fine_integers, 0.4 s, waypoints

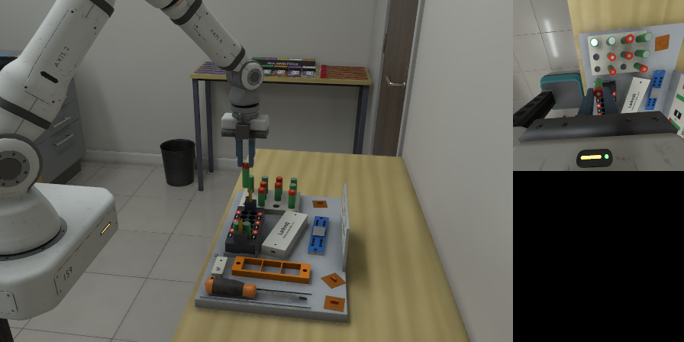R 430 382 970, 0 0 -100, 100 0 0, 17. Base. Camera 613 -664 1440, -13 90 -42, 99 15 0
42965,38181,96972,22156,22244,35,1694,0,0,0

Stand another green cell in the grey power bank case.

43607,29571,99489,22161,22233,-30,1287,4,0,1
